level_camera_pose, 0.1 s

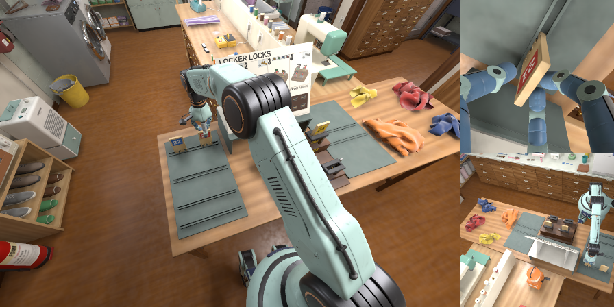R -122 592 529, 0 100 -1, -31 1 95, 21, tips 0 -32 147, 10 6 147, -10 6 146. Base. Camera 715, 0 83 56, 100 0 0
R469648382500600499469501595021t500500500i500500500m500500500 B500500500

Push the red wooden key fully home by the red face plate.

R469648382500600499469501595013t500504502i494496497m506497498
